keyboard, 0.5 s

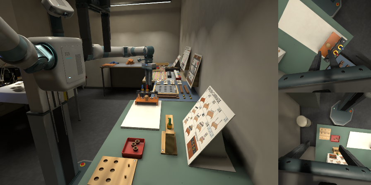R -131 16 523, 0 100 0, 20 0 98, 128. L 71 315 1239, -1 100 1, -58 -1 81, 29. Base. Camera 528, -1 30 95, 100 3 0

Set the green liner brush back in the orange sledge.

R> s1 L> d15 f1 s121
